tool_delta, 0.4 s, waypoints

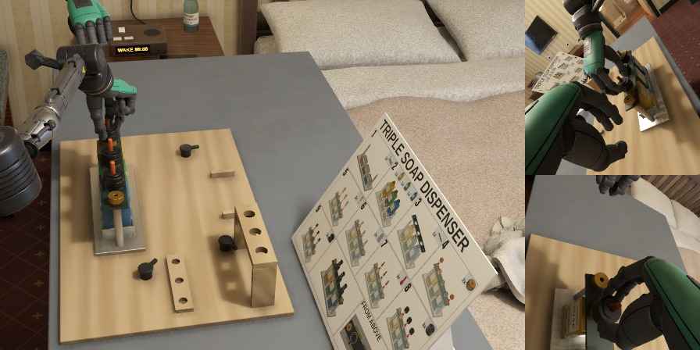R -266 756 1245, -1 100 0, 27 0 96, 27, tips 14 25 124, 24 68 125, 6 68 125, -10 41 57, -21 41 52. L -327 700 1417, 18 96 -23, -37 28 89, 20, tips 15 -29 125, 24 -64 125, 6 -64 126, -10 -40 66, -21 -39 59. Base. Camera 902, 2 56 82, 100 -4 0

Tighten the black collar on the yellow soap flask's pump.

R501502501500500592485t503514496i499494499m500493497r500501499l500501499 L500500500500500500499t500500500m500500500r500500500l499500499 B500500500
